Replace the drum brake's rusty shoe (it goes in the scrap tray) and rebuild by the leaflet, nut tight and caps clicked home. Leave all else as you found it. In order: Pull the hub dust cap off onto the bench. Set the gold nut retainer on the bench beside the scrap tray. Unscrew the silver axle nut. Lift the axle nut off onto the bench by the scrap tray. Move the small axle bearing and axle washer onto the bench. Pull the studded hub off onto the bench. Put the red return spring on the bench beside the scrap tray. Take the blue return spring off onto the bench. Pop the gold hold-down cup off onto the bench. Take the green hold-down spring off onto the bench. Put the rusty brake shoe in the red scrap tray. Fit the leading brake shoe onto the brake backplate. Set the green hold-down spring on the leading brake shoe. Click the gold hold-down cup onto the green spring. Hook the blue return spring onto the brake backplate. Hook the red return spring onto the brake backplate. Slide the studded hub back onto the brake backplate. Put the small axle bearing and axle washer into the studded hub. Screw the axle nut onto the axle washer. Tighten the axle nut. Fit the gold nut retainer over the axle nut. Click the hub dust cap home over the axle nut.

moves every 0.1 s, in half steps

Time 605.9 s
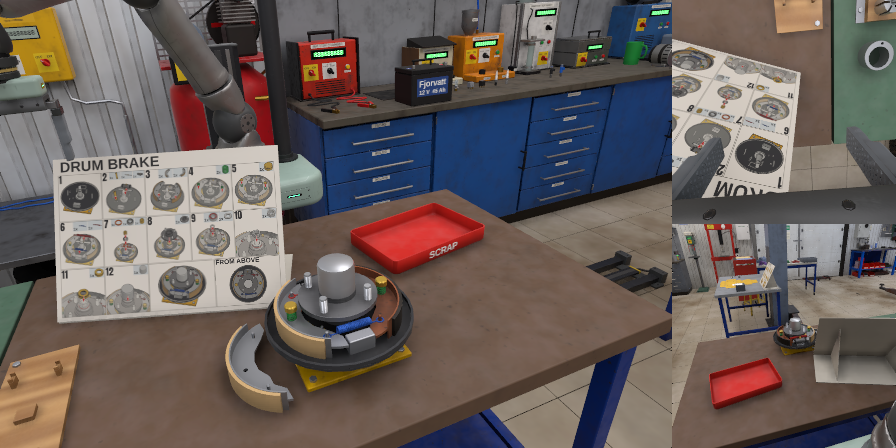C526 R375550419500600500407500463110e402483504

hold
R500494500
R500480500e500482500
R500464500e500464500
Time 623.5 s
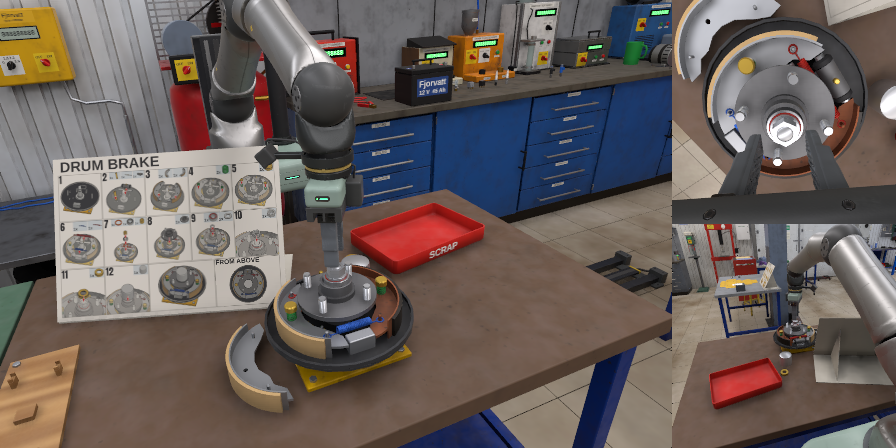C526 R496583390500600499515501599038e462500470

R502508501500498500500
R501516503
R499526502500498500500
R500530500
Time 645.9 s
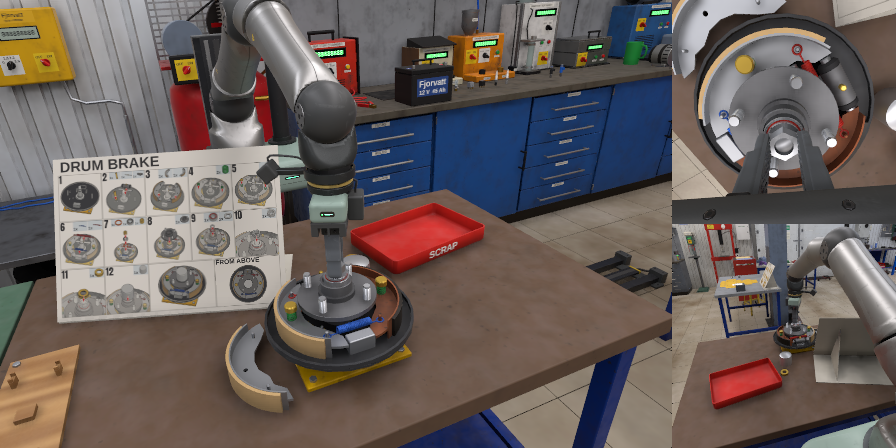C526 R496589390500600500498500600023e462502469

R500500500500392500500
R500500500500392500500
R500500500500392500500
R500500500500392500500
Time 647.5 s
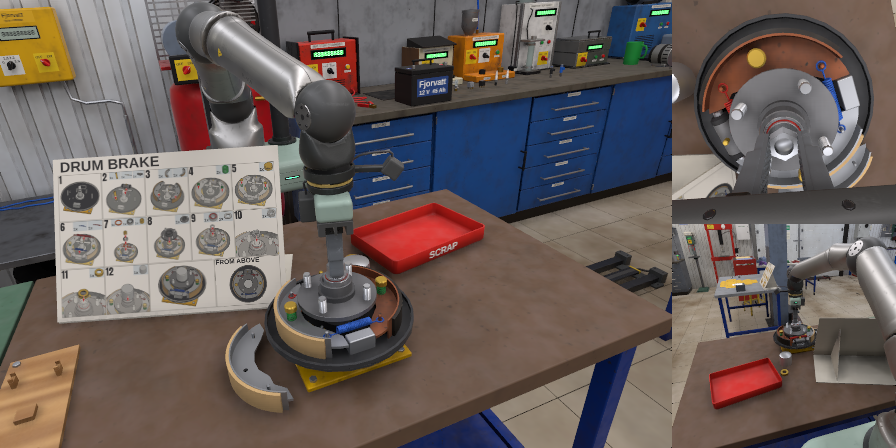C526 R496588390500600500520500402023e444507460

R500500500500392500500
R500500500499392502500
R500500500499392502500
R500500500500394500500e483516489
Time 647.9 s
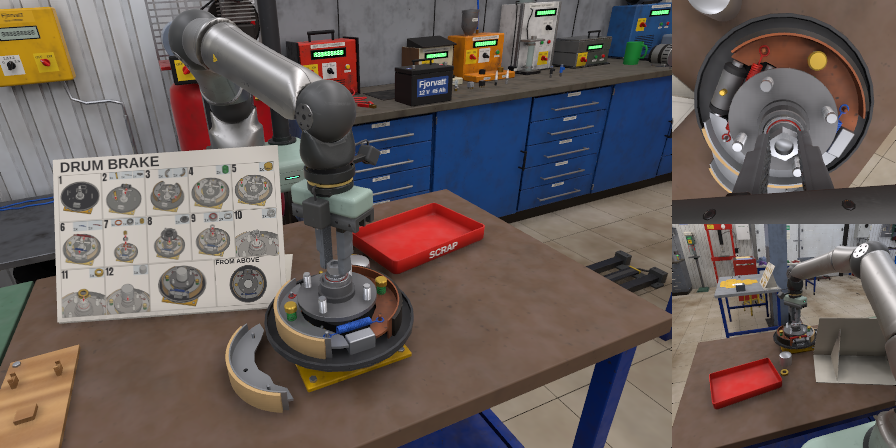C526 R496588390500600500586500448023e441510458

R500500500500402500500
R500500500500416500500
R500500500500450500500
hold
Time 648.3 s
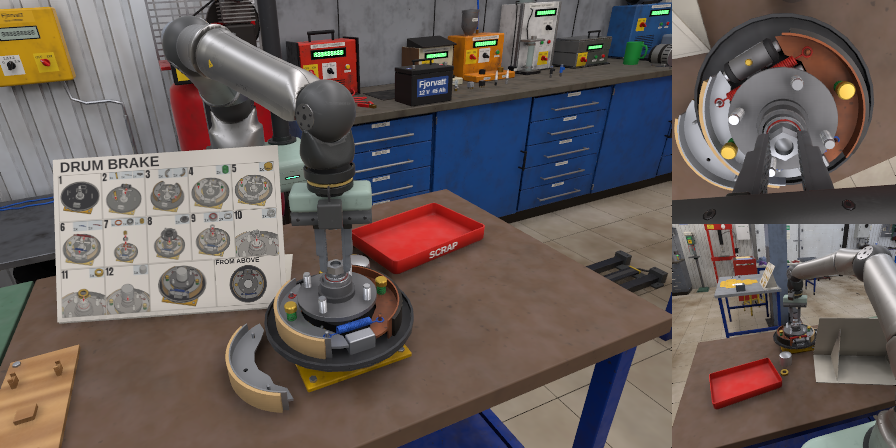C526 R496588390500600500600500496023e438512457

R500500500500498500500
hold
R500500500500500500513
hold
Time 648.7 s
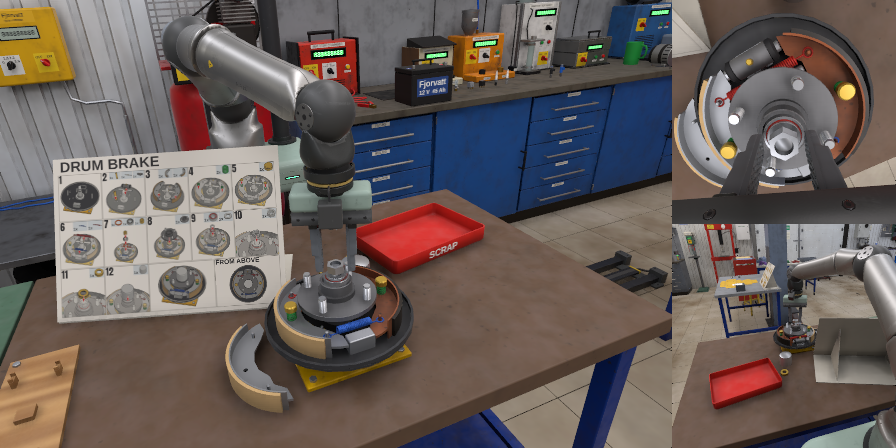C526 R496588390500600500600500496036e438512457

hold
hold
R500500500500506500500
R500500500500536500500
R500500500500572500500
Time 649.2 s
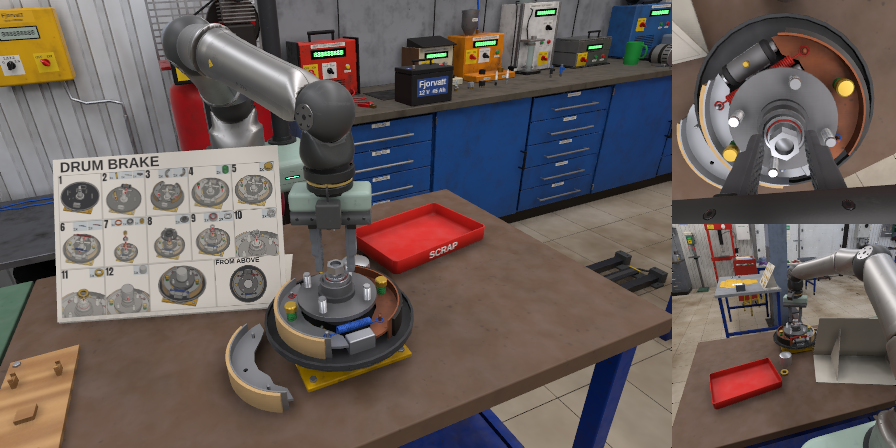C526 R496588390500600500599500484036e439512457

R500500500500594500500e511490506
R500500500500602500500
R500500500500606500500
R500500500500608500500
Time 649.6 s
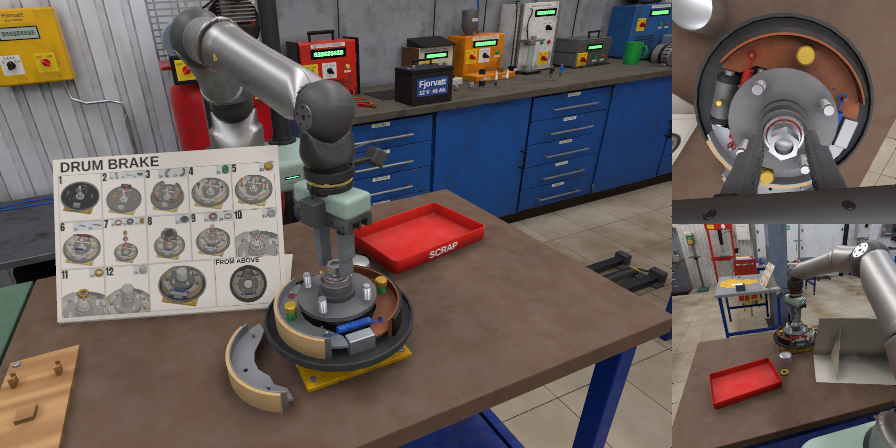C526 R496588390500600500560500420036e442509459

R500500500500608500500
R500498500500608500500e514490507
R500500500500608500500
R500500500500608500500
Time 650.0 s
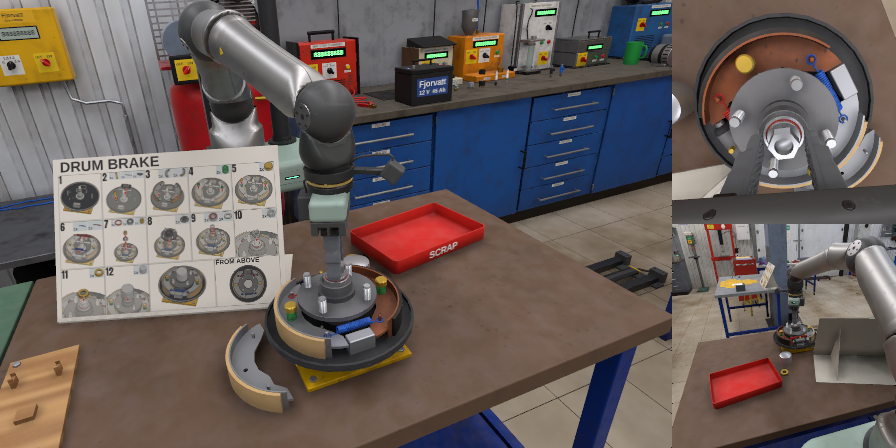C526 R496589390500600500481500402036e445506461

R500498500500606500500
R500500500500606500500
R500502500500608500500
R500500500500608500500
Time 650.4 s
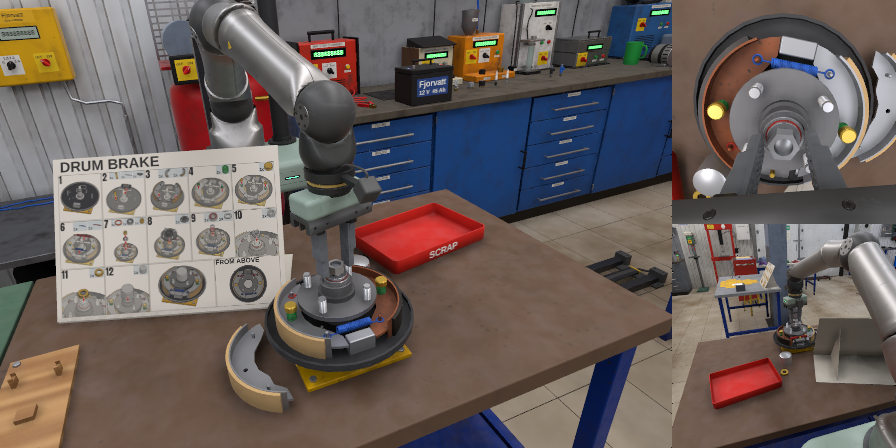C526 R496589390500600500415500447036e450504463

R500498500500608500500e514494507
R500500500500608500500
R500502500500606500500
R502500501500606500500
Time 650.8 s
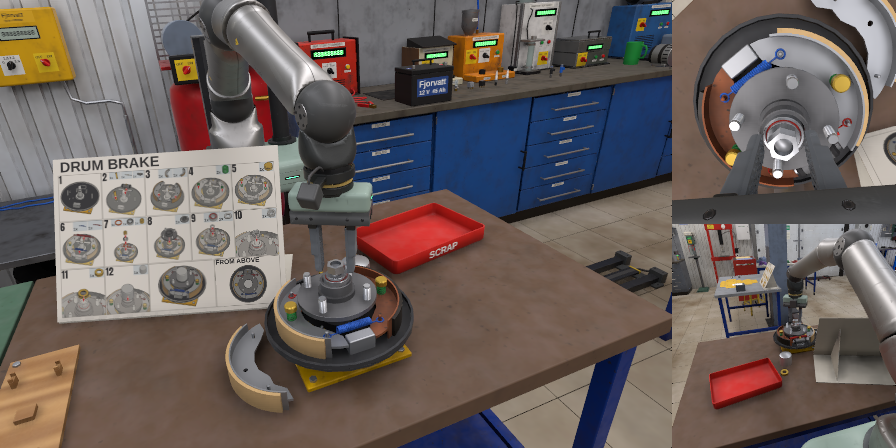C526 R496589390500600500404500527036e454503465

R500498500500608500500
R500498500498608499500
R500500500498608499500
R499502502500608500500
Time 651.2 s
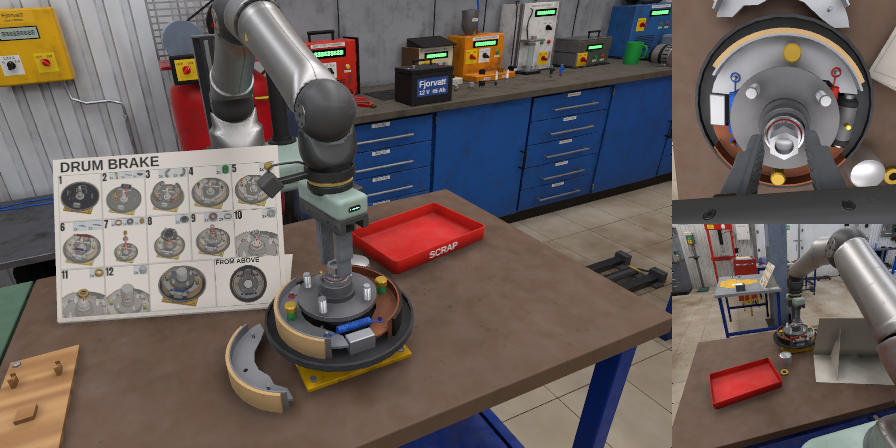C526 R496588390500600499455501589036e459501468

R500502500500608500500e517500506
R500500500500606500500
R498500499500598500500
R500500500500584500500
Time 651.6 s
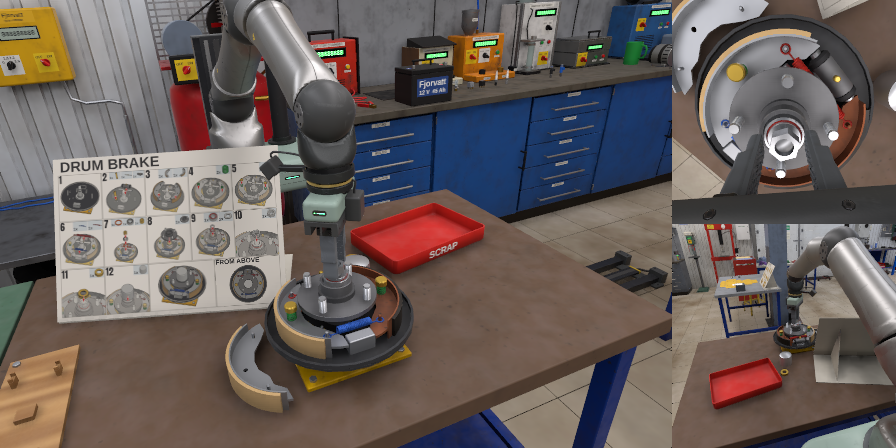C526 R496588390500600500533500594036e464501469

R500500500500550500500
R500500500500516500500
hold
hold
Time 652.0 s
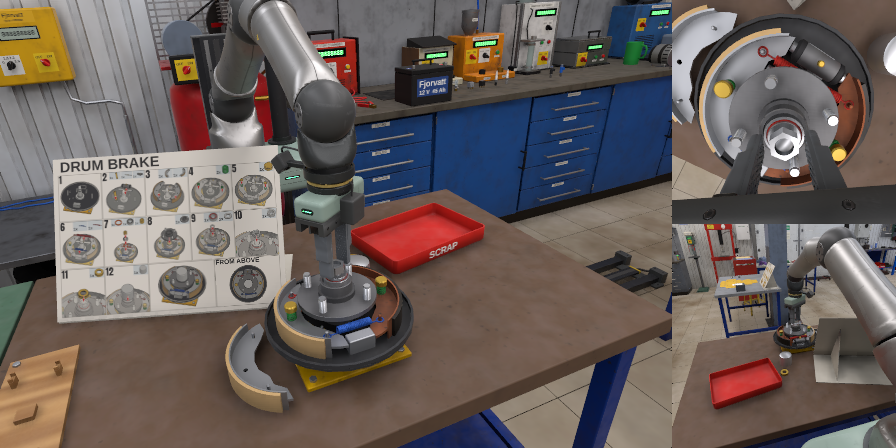C526 R496588390500600500553500584036e465501470

R500500500500500500464
hold
hold
hold
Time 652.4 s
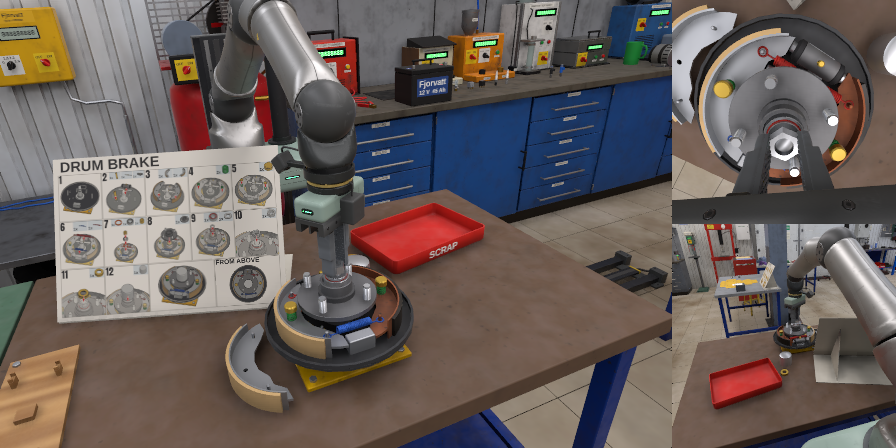C526 R496588390500600500554500584023e465502470

R500500500500484500500
R500500500500458500500
R500500500500432500500
R500500500500408500500
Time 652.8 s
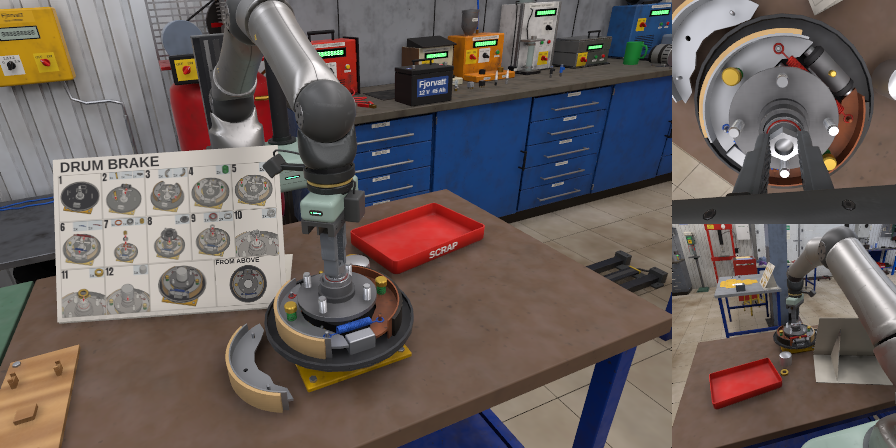C526 R496588390500600500526500597023e463501469

R500500500500396500500
R500500500500394500500
R500500500500392500500
R500500500500392500500e473504488
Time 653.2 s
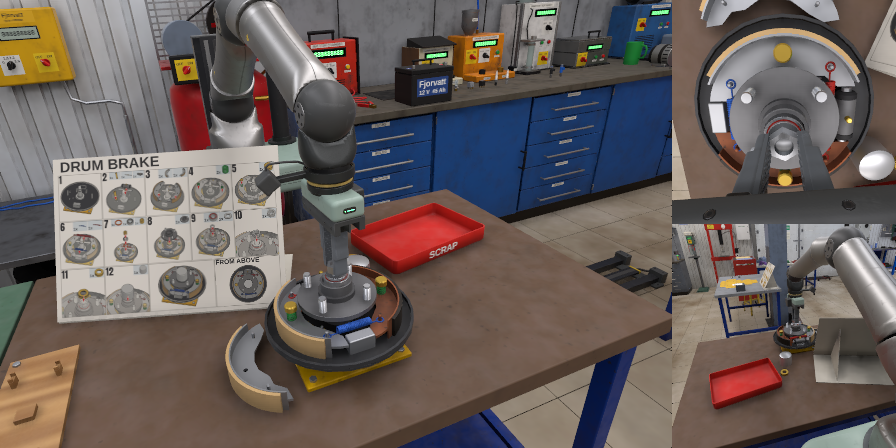C526 R496588390500600500447500585023e459502467

R500498500500394500500
R500498500500394500500
R500498500500392500500
R500498500500392500500
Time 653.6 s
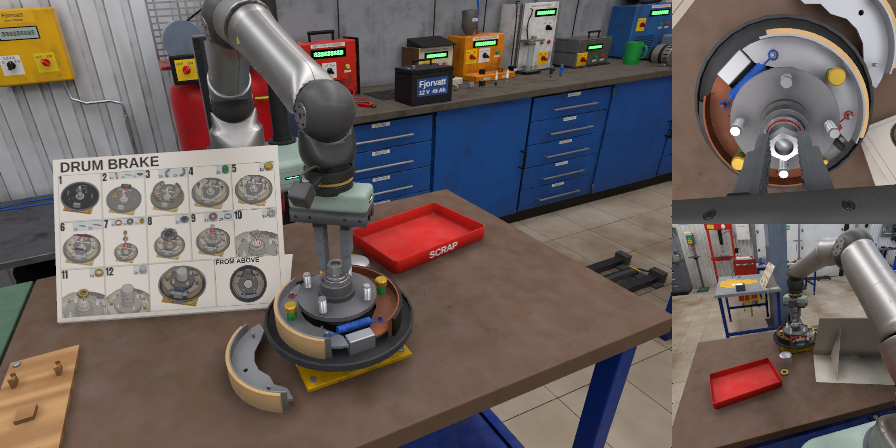C526 R496588390500600500402500519023e454503465

R500498500500392500500
R500498500500392500500
R500498500500394500500
R500498500500394500500e476510489
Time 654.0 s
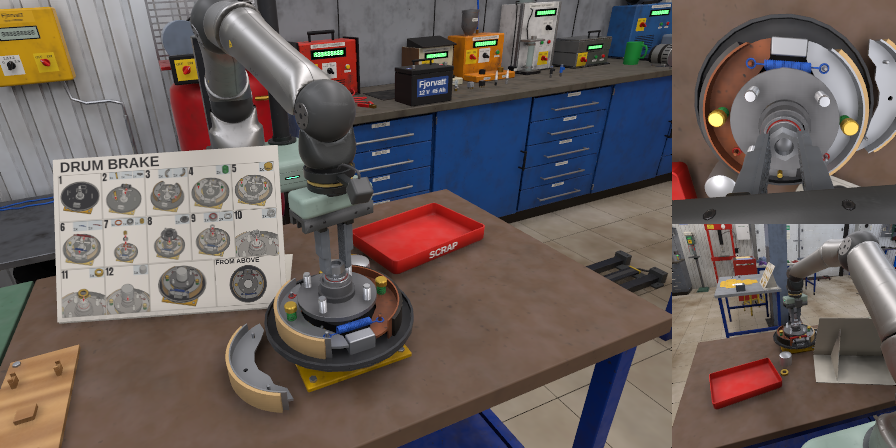C526 R496588390500600500419500441023e450504463

R500498500499392502500
R500498500500392500500
R500496500500392500500
R500496500500392500500
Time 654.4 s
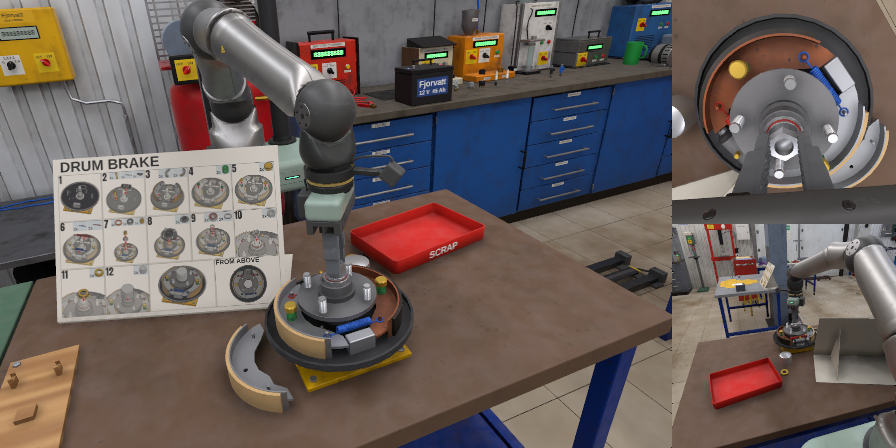C526 R496588390500600500490500401023e445506461

R500496500500394500500
R500496500500394500500e478514490
R500496500500392500500
R500496500500392500500
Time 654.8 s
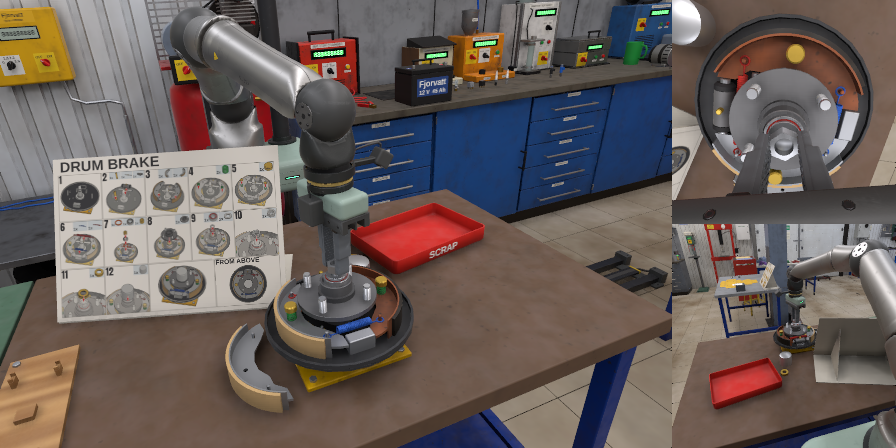C526 R496588390500600500566500425023e441509459

R500496500500402500500
R500496500500420500500
R500498500500448500500
R500498500500478500500
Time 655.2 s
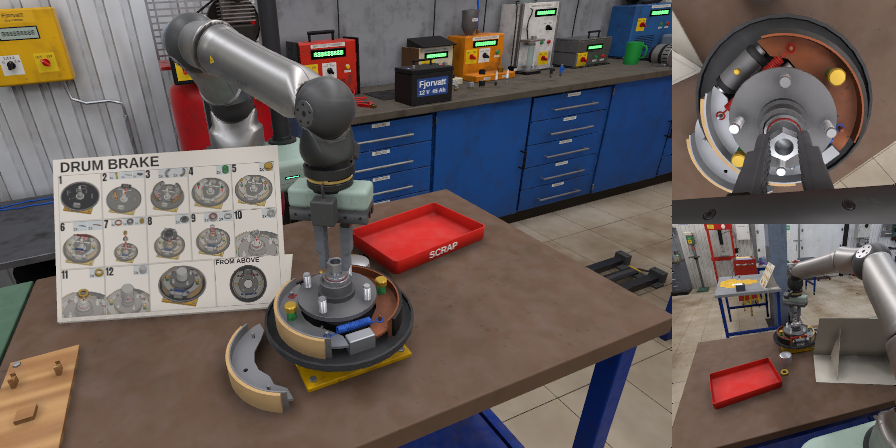C526 R496587390500600500597500476023e439511457

hold
hold
R500500500500500500500
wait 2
R500492500
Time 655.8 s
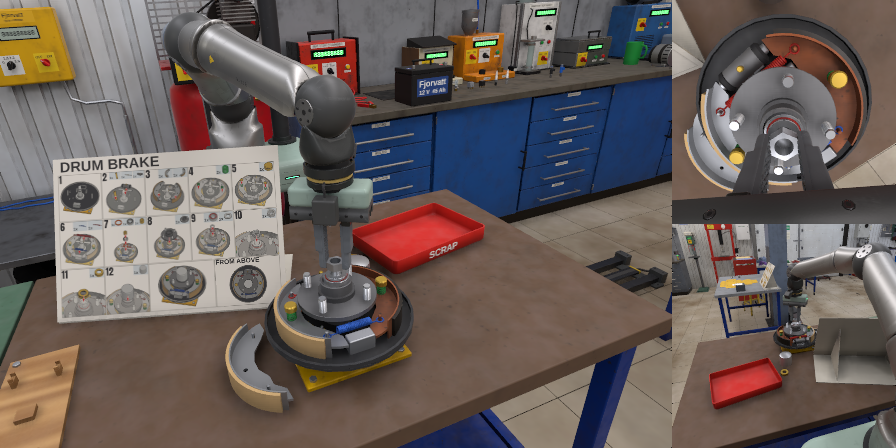C526 R496587390500600500598500478023e439511458

R505484504
R518486515
R533494525
R552508539e518498503
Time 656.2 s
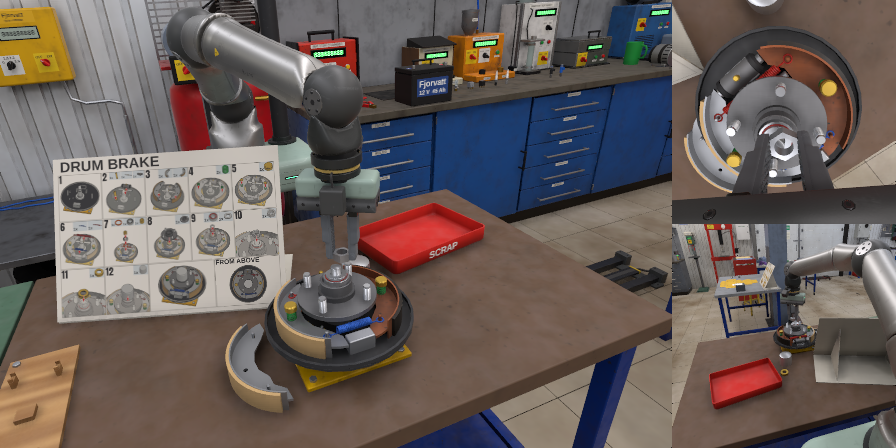C526 R500584393500600499598500478023e440509459

R564522547500498500500
R568534551
R571538554
R571542554
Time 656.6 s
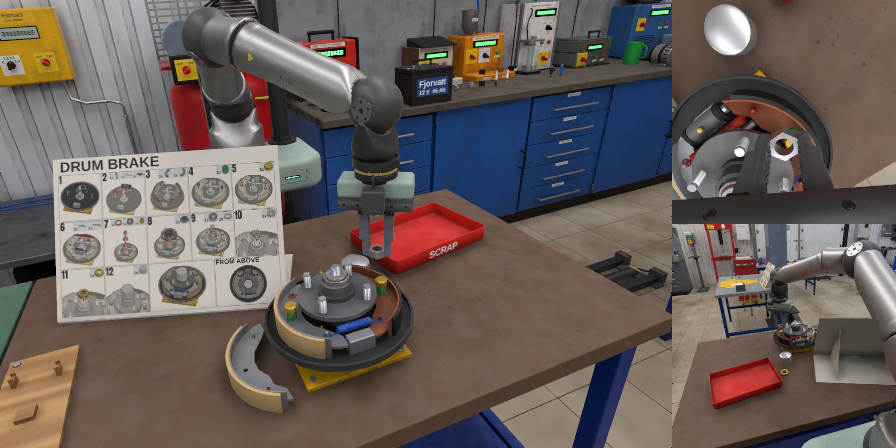C526 R515591404500600499598500479023e447510459

R570548552
R567552549
R564556547
R558564545500498500500
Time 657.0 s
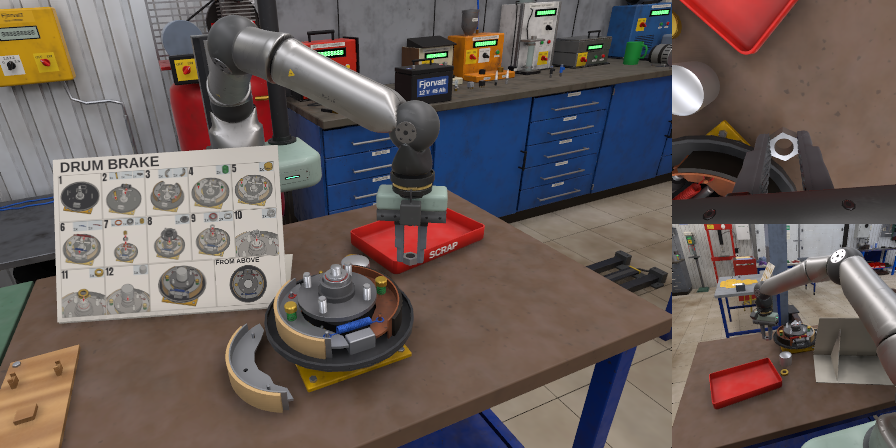C526 R530603415500600500598500479023e458514460

R552568539
R538566529e532542495
R523558517
R510544508
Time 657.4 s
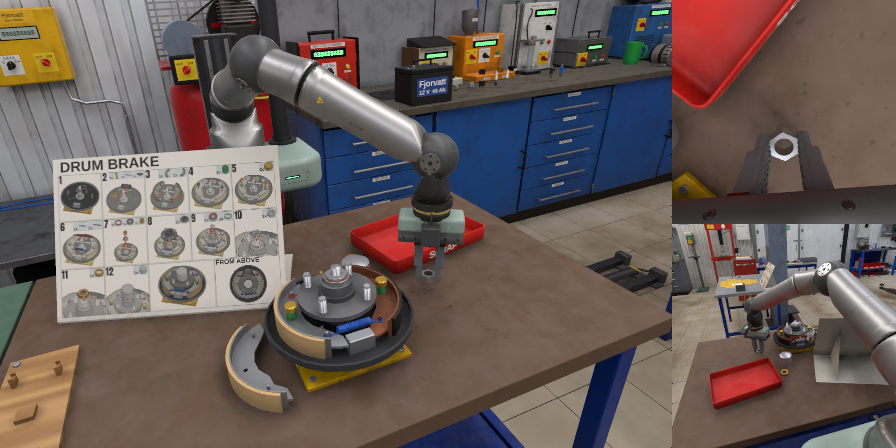C526 R539617422500600500598500480023e465522460

R503530503
R500518500
R500508500500500500515
R500502500
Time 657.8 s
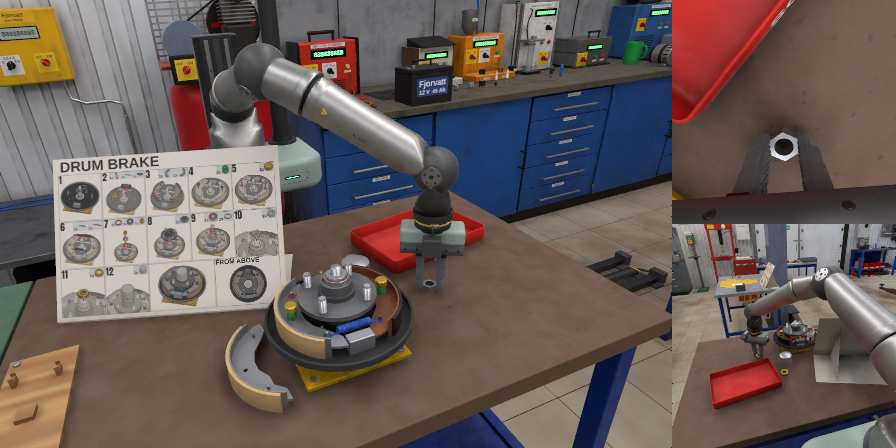C526 R539622422500600500598500480028e466525459

hold
hold
hold
hold
R500486500
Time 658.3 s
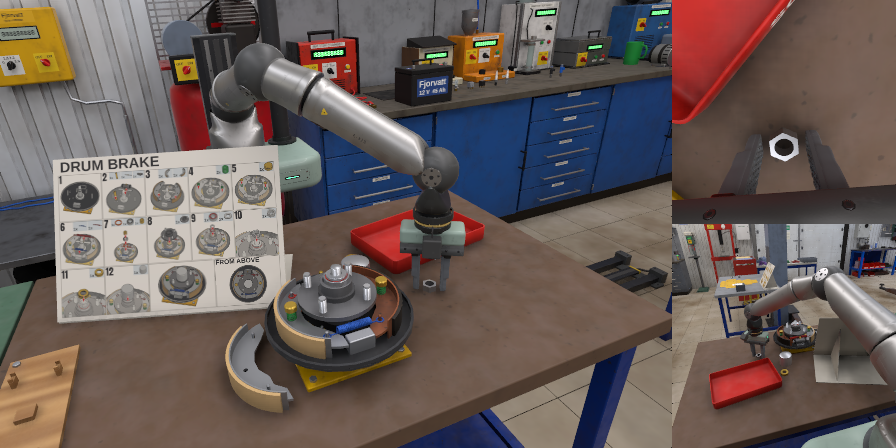C526 R539622422500600500598500480038e466525459

R498470499500502500500
R491450495500508500500
R481436487500514500515
R464428472500516500500
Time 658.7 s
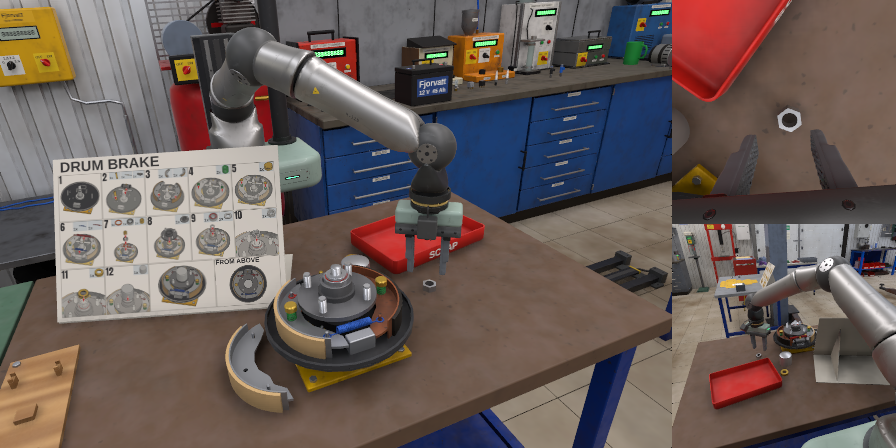C526 R536610420500600499596500473053e464518460

R447426459500518500500
R435432450500520500500
R430438448500518500500
R427446445502518501500
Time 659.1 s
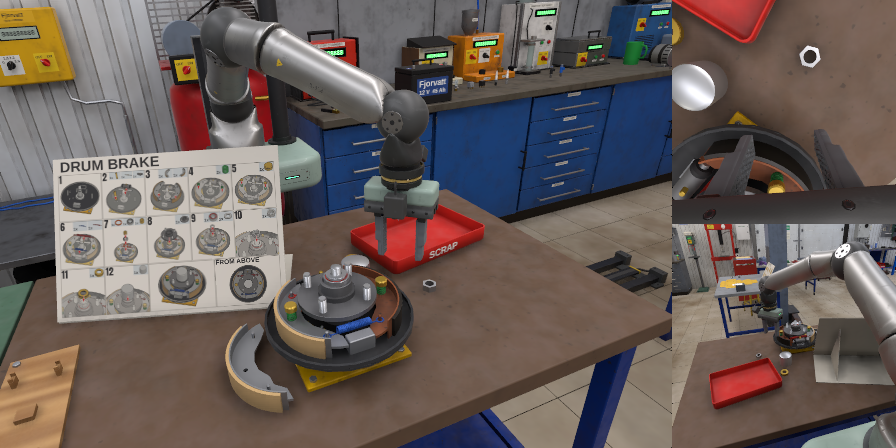C526 R522595409500600499591500459053e454510461

R425450442502518501500e452488497
R423458443500518500500e455492494
R421462443500518500500e461494496
R429472446500518500500e470500495
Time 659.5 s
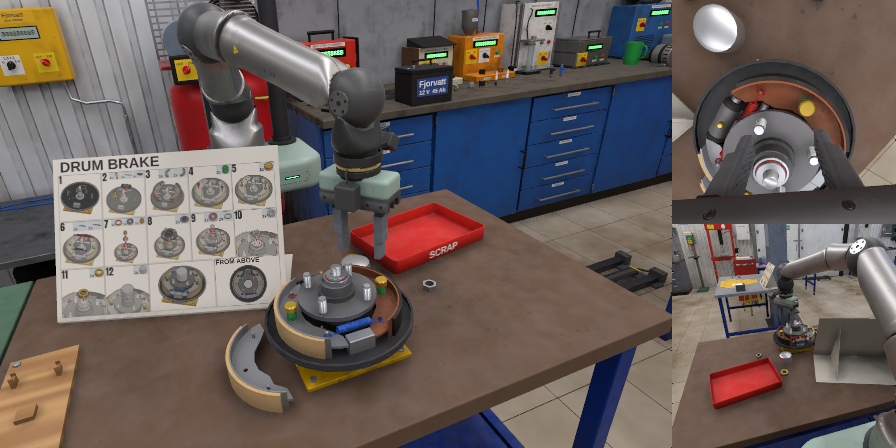C526 R505585396500600500585500447053e444508460

R440484454500518500500e477506493
R458500469500518500500
R475508480500518500500
R490508492
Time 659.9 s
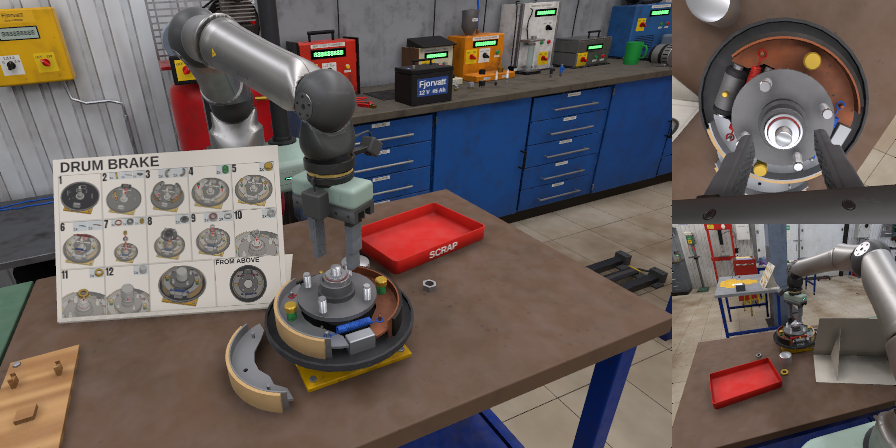C526 R497585390500600500577500436053e440509459

R497504497499504502500
hold
R500500500
hold
R500508500
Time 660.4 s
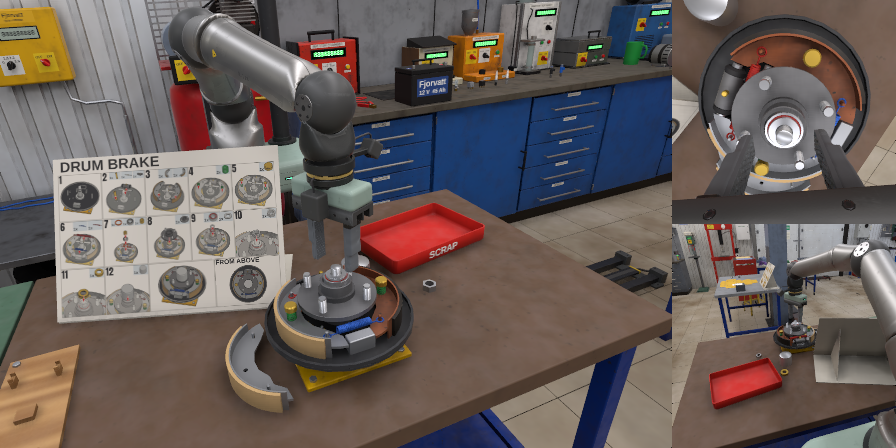C526 R496586390499600500576500435053e441509459

R500516500501500498500
R500526500
R500530500
R502524501
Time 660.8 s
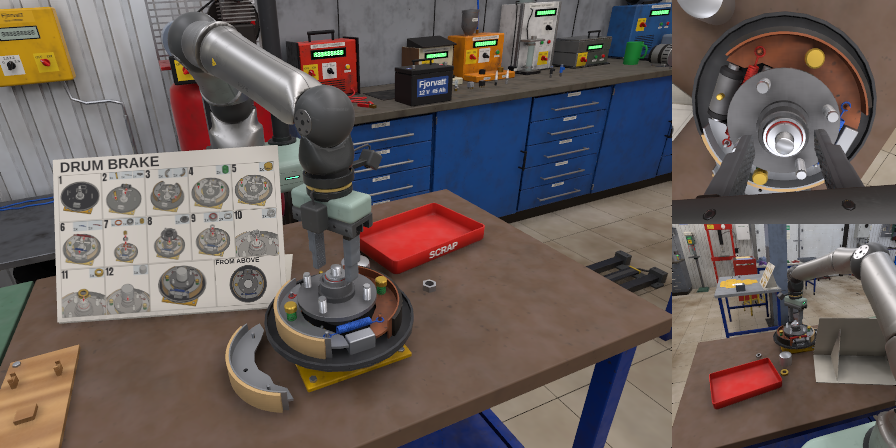C526 R496591390500600500576500435053e440511458

R502510501
R500502500
R500500500500500500460
R500500500500500500460
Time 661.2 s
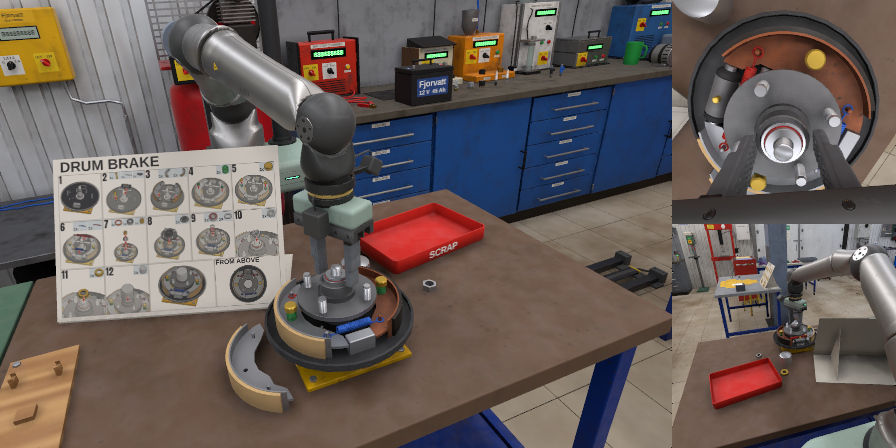C526 R496592390500600500576500435039e441512458

R500500500500500500461
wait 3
R500490500
R500480500
R500466500
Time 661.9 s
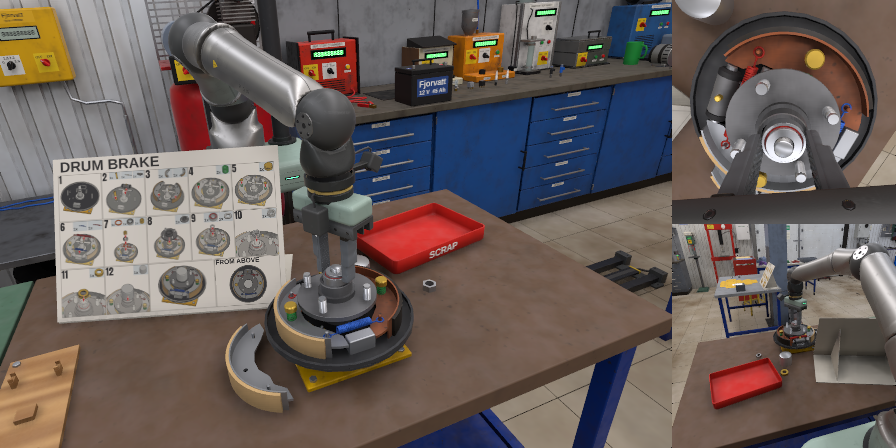C526 R496590390500600500576500435039e441511458

R502458501
R506462507500504500500
R511472515500510500500
R524484528500514500500
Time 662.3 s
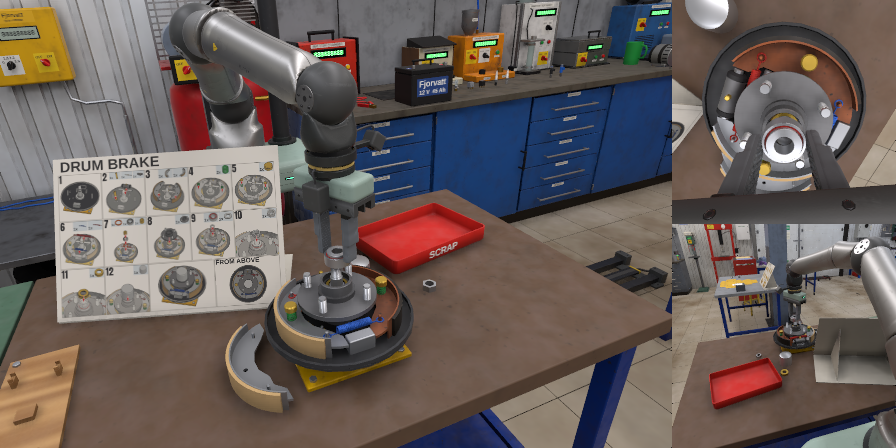C526 R498582391500600500574500433039e441507460

R534492540500514500500
R545502551500514500500
R552510560502516501500
R553522563502516501500e519486511
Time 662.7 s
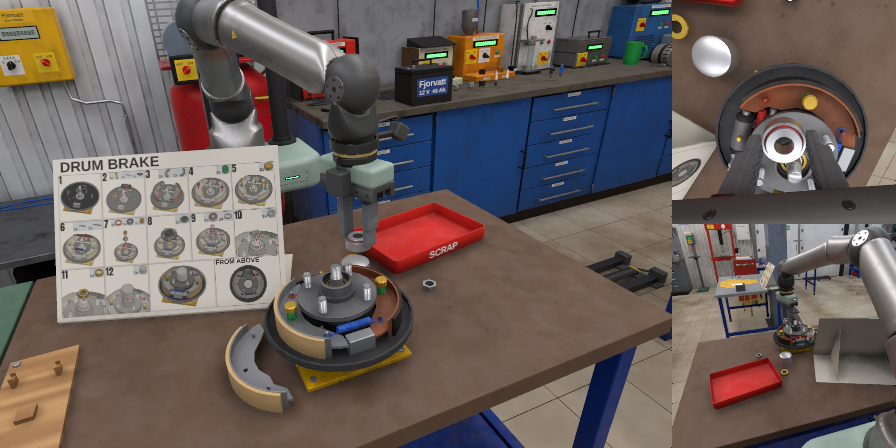C526 R507583402500600500565500424039e445502464

R550534559500514500500e519492507
R544548553500514500500
R540558547500516500500
R533566538500516500500
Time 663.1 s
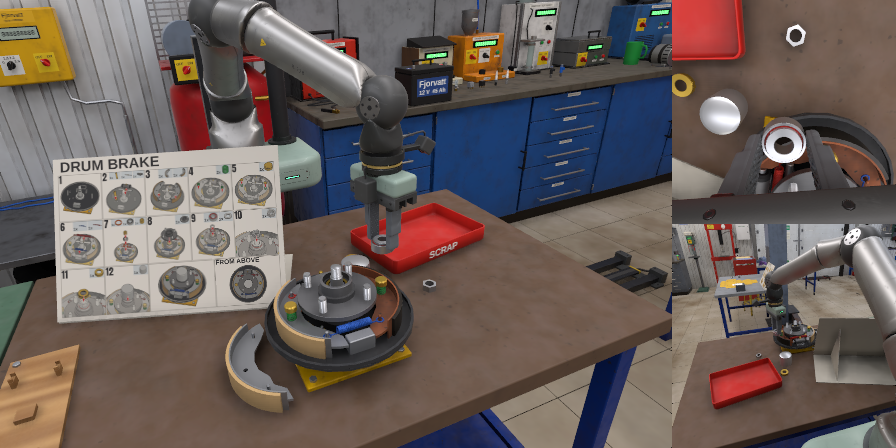C526 R517593414500600500556500417039e450501465

R527572531500514500500
R518578522500514500500
R511574515500516500500
R507564509500516500500
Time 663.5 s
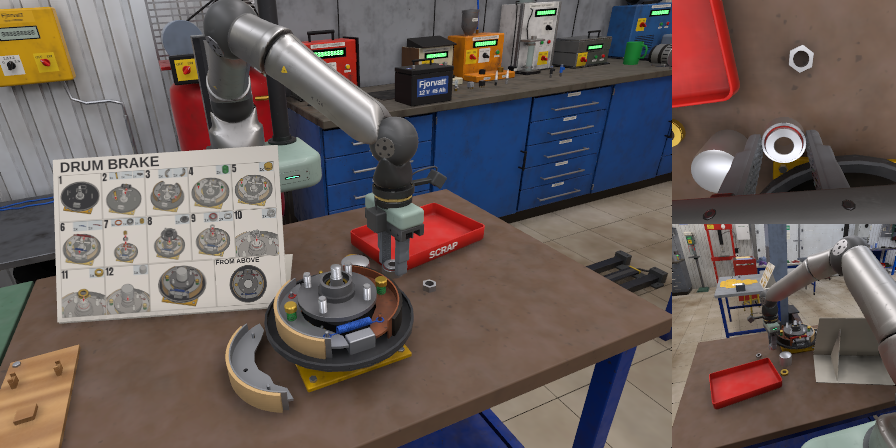C526 R522610419500600500546500411039e456507463

R503552503500514500500
R501538503500508500500
R500526500
R500514500
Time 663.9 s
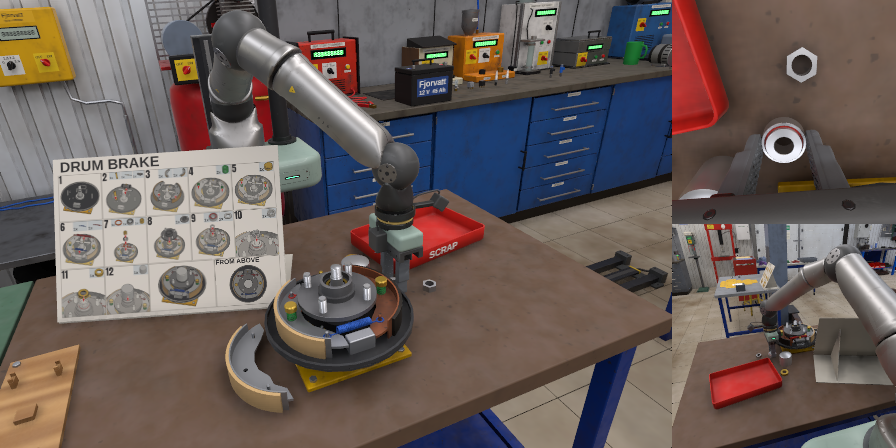C526 R522619420500600500540500408039e459512461

R500506500500500500514
hold
hold
hold
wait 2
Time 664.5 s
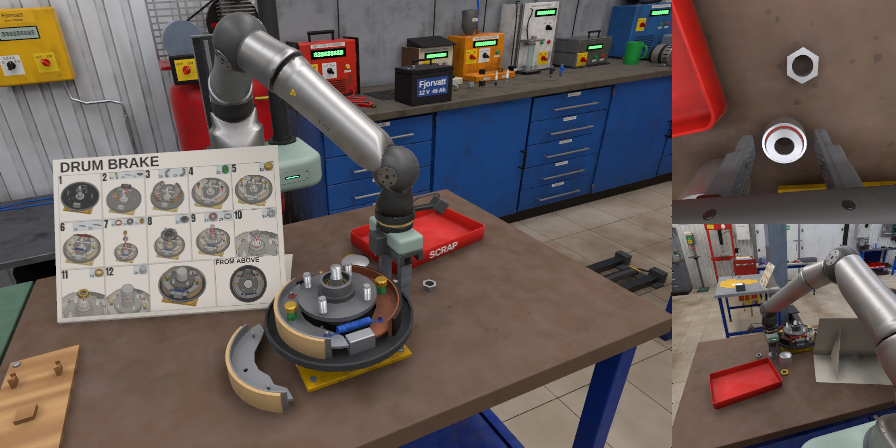C526 R522620420500600500540500408053e459512461

R500488500
R500472500500502500500
R498450499500512500500e486474510
R498432499500524500513
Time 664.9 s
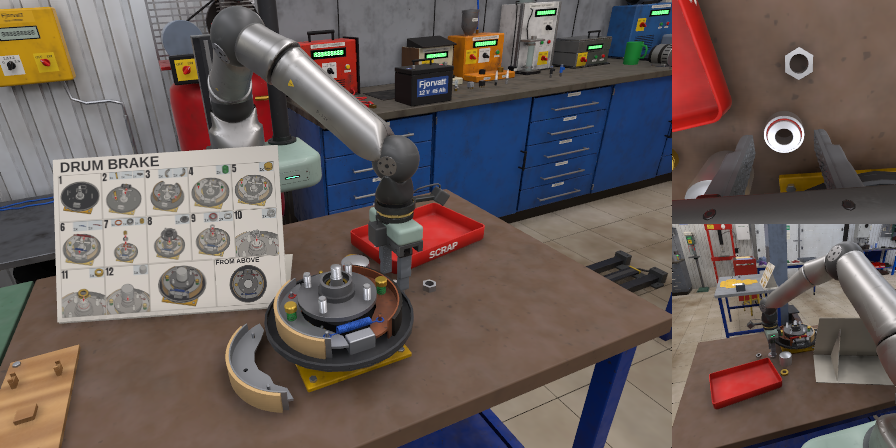C526 R522614420500600500536500407053e457509462

R497412497500538500500
R496400494500548500500
R492398488500550500500
R487398484500550500500
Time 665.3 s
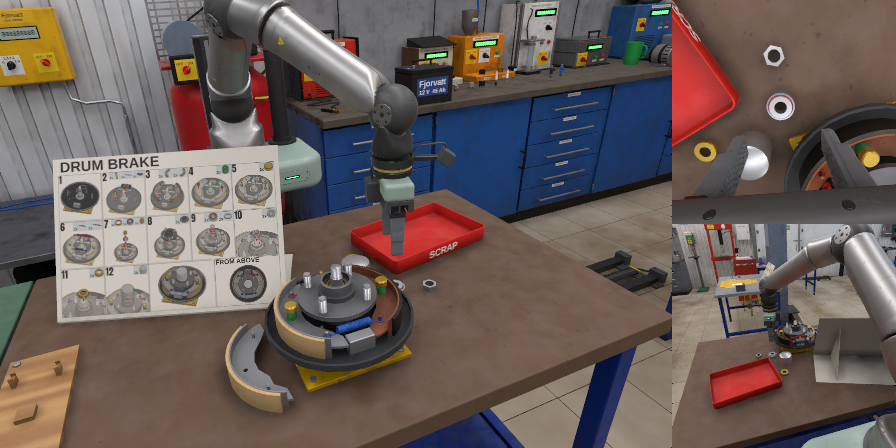C526 R521593418500600500503500400066e455497469

R481400478500550500500
R471406468502550501500
R460422453502550501500
R453444444500550500500
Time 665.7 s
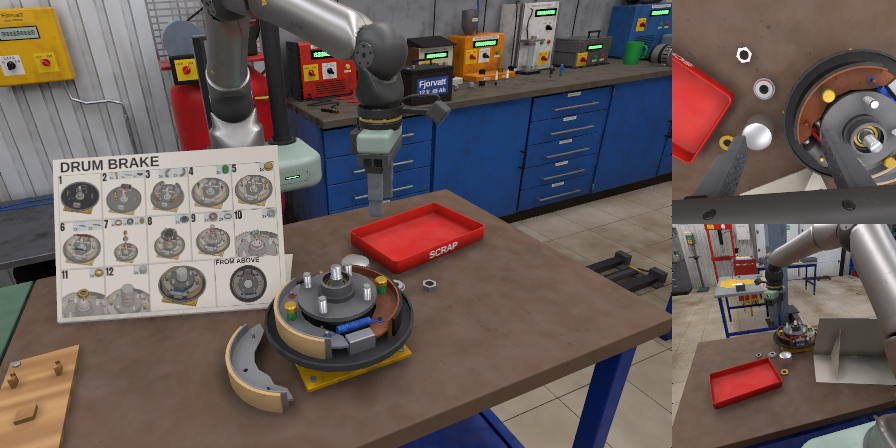C526 R515572411500600500465500406066e453491473

R443480436500552500500
R439514430500552500500e483530470
R442546432500550500500
R451564443500550500500
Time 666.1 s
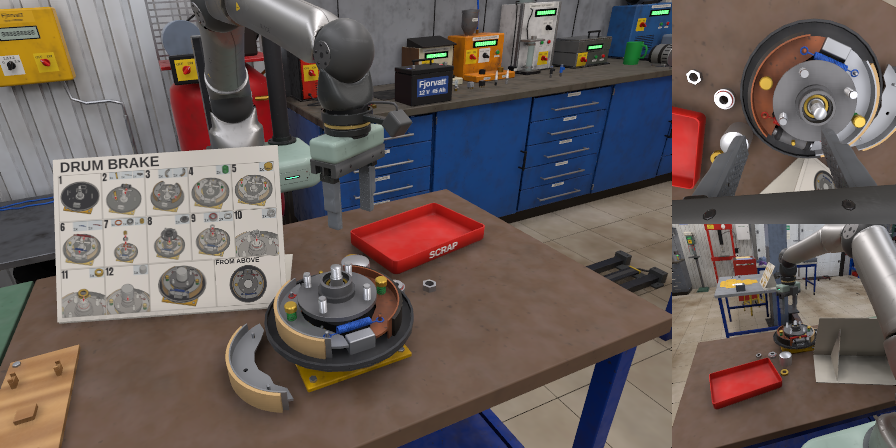C526 R502574397500600500431500428066e450496468

R466570460500550500500
R476566472499548502500
R489552485499540502500
R496534494498530499500
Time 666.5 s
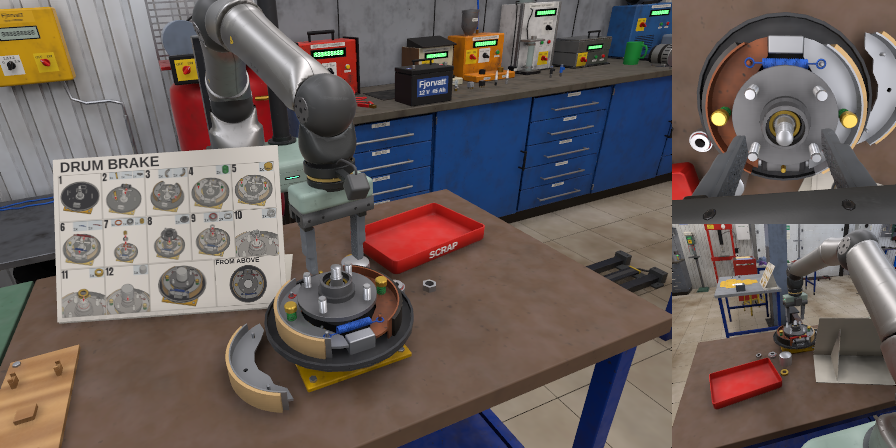C526 R496588390500600501410500456066e451504464

R498516499498516499500
hold
R502500501
hold
R500502500
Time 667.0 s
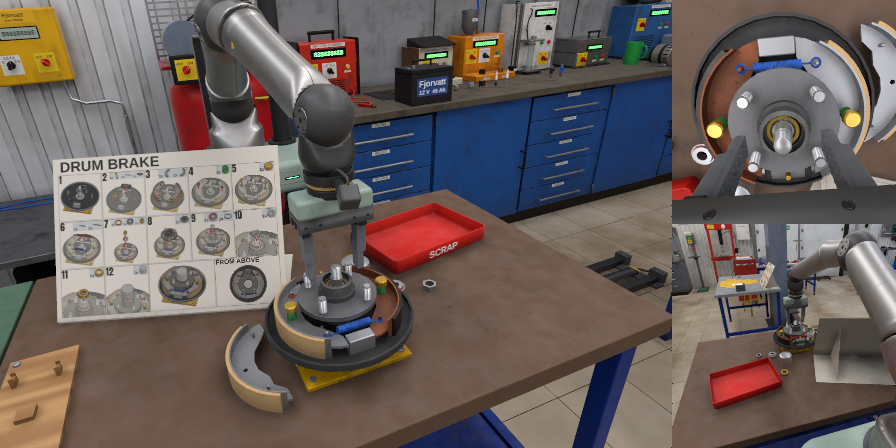C526 R496589390500600500407500463066e451504464

R500508500
R500516500
R502528501
R502534501
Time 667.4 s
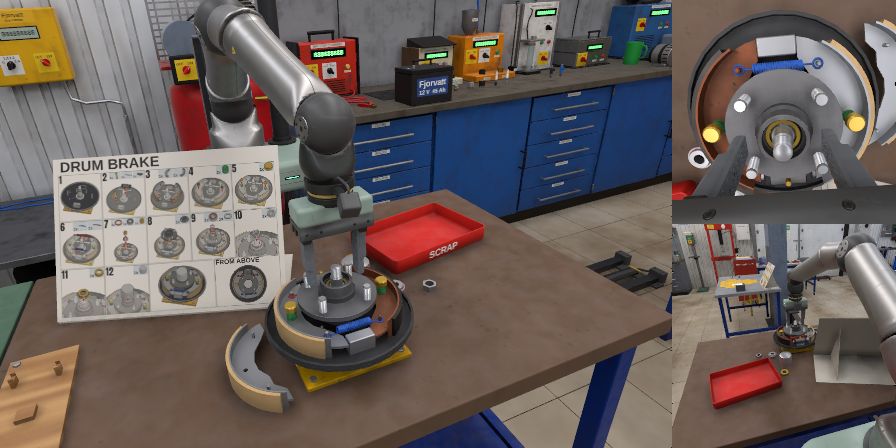C526 R496593390500600500407500463066e452505463

R500524500
hold
R500502500
R500502500500500500460
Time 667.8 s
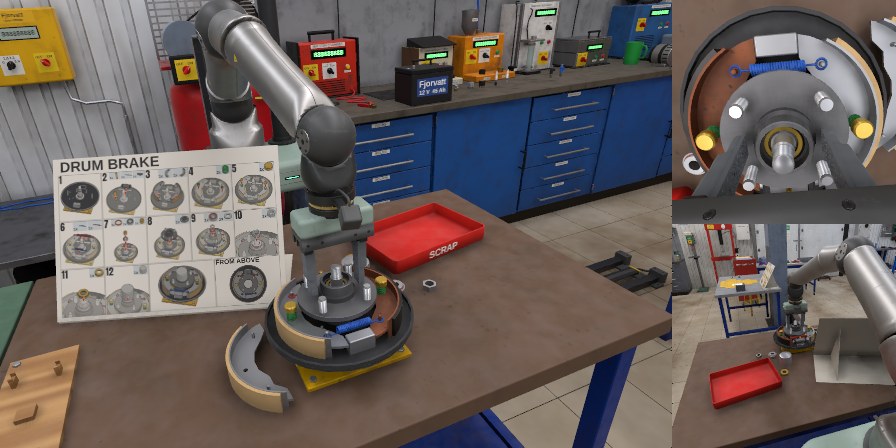C526 R496596390500600500407500463066e452506462

R500500500500500500460
R500498500500500500460
R500498500500500500490
R500498500500500500490
R500498500500500500490
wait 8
R500484500
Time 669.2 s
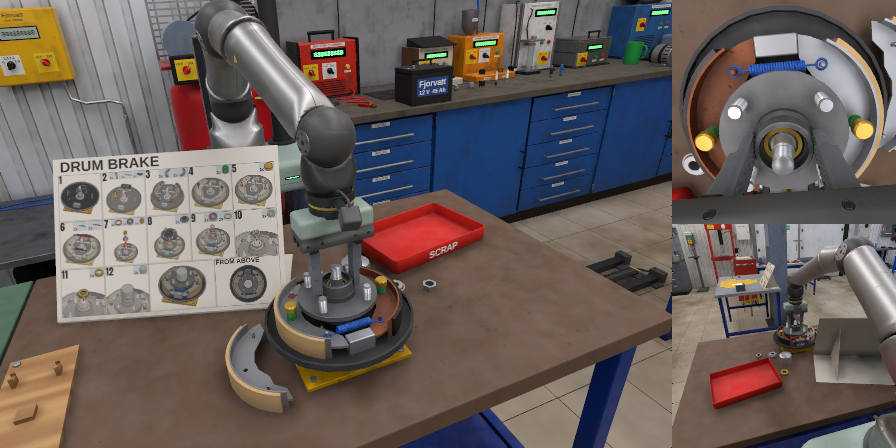C526 R496597390500600500407500463050e452507462

R500468500
R500444500
R502424501
R500420500
